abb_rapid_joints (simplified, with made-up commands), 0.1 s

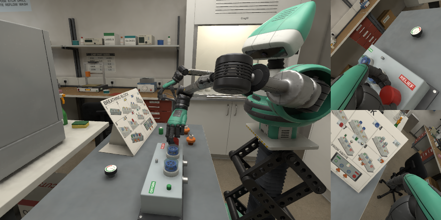R joints 98 74 -86 105 -107 65 -146, 544 -337 192, 0 0 -100, 100 0 0, 96, tips 15 -12 123, 21 106 124, 4 106 125, -13 107 122, -28 104 102. L joints 112 27 -114 104 81 -102 145, 468 135 111, -3 0 -100, -31 -95 0, 37, tips 16 -20 125, 24 -71 126, 6 -72 125, -10 -40 66, -22 -39 59. Torso joints 270. Base. Camera 433 799 438, 10 -95 -28, -99 -11 1
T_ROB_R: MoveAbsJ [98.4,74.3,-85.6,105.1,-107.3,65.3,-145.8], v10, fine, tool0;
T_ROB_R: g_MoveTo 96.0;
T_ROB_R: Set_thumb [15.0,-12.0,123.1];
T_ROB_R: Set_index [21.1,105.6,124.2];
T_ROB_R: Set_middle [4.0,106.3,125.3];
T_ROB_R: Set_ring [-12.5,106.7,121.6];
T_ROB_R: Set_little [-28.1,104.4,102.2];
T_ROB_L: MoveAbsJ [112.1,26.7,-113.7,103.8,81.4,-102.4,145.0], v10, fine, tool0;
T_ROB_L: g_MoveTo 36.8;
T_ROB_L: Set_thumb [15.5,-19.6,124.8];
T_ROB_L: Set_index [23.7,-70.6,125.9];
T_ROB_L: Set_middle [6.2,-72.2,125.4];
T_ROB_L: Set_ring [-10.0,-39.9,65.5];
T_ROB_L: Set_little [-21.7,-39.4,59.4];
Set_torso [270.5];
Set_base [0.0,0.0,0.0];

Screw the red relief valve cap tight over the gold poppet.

T_ROB_R: MoveAbsJ [98.4,74.2,-85.5,105.1,-107.3,65.4,-145.7], v20, fine, tool0;
T_ROB_R: Set_thumb [14.9,-12.0,123.1];
T_ROB_L: MoveAbsJ [115.7,34.7,-116.6,116.5,67.9,-90.6,123.6], v600, fine, tool0;
T_ROB_L: g_MoveTo 21.0;
T_ROB_L: Set_thumb [15.5,-31.6,122.8];
T_ROB_L: Set_index [22.7,-65.6,124.8];
T_ROB_L: Set_middle [6.2,-67.2,124.4];
T_ROB_L: Set_ring [-10.0,-40.0,64.8];
T_ROB_L: Set_little [-20.7,-39.4,58.4];
Set_base [-0.1,0.1,0.0];
